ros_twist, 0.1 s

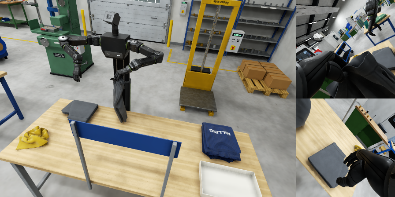R 459 -220 322, -17 -3 -98, 97 17 -17, 44, tips 13 11 104, 18 67 105, 3 67 105, -11 68 102, -23 69 92. L 544 199 440, 21 -30 -93, -49 79 -36, 3, tips 13 -35 103, 17 -50 105, 3 -51 105, -11 -46 102, -23 -47 92. Base. Camera 1716 659 1155, -80 -13 -58, -21 98 7

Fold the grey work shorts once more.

right_twist: {linear: {x: 0.000, y: 0.000, z: 0.000}, angular: {x: 0.00, y: 0.00, z: 0.00}}
right_gripper: {position: 0.044}
right_thumb: {thumb_x: 0.000, thumb_y: 0.000, thumb_z: 0.000}
right_index: {index_x: 0.000, index_y: 0.000, index_z: 0.000}
right_middle: {middle_x: 0.000, middle_y: 0.000, middle_z: 0.000}
right_ring: {ring_x: 0.000, ring_y: 0.000, ring_z: 0.000}
right_little: {little_x: 0.000, little_y: 0.000, little_z: 0.000}
left_twist: {linear: {x: 0.023, y: 0.008, z: 0.040}, angular: {x: -0.17, y: -0.09, z: 0.33}}
left_gripper: {position: 0.000}
left_thumb: {thumb_x: 0.000, thumb_y: 0.000, thumb_z: 0.000}
left_index: {index_x: 0.000, index_y: 0.000, index_z: 0.000}
left_middle: {middle_x: 0.000, middle_y: 0.000, middle_z: 0.000}
left_ring: {ring_x: 0.000, ring_y: 0.000, ring_z: 0.000}
left_little: {little_x: 0.000, little_y: 0.000, little_z: 0.000}
cmd_vel: {linear: {x: 0.000, y: 0.000}, angular: {z: 0.00}}
